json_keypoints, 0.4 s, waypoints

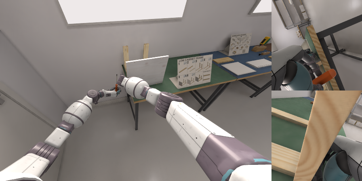R 846 29 804, 24 1 -97, 24 -97 5, 0, tips 25 48 133, 28 65 136, 9 55 84. L 812 227 848, 95 -16 -26, 19 98 8, 19, tips 23 -40 152, 34 -80 154, 9 -80 154. Base. Head 2 46. Camera 128 3 1536, 70 3 -72, 4 -100 0
{"right": {"points": [816.7, 27.6, 920.3, 843.1, 38.3, 803.3, 848.0, 18.9, 804.3], "thumb": [24.6, 48.4, 133.2], "index": [27.7, 65.4, 135.8], "middle": [8.9, 54.7, 84.4]}, "left": {"points": [698.2, 246.2, 879.3, 816.1, 246.2, 849.5, 808.7, 207.6, 846.2], "thumb": [22.7, -40.0, 152.2], "index": [33.6, -80.0, 154.3], "middle": [9.4, -79.7, 153.6]}, "base": [0.0, 0.0, 0.000], "head": [0.036, 0.802]}

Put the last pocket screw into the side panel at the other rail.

{"right": {"points": [822.2, 29.8, 920.8, 848.5, 40.7, 803.8, 853.3, 21.3, 804.8], "thumb": [25.3, 51.4, 132.1], "index": [28.0, 62.9, 134.6], "middle": [8.9, 54.7, 84.3]}, "left": {"points": [698.1, 246.4, 878.9, 814.6, 239.2, 848.5, 809.9, 214.8, 846.4], "thumb": [22.9, -58.1, 146.1], "index": [32.3, -72.7, 152.2], "middle": [8.7, -70.6, 149.9]}, "base": [0.1, -0.1, 0.000]}
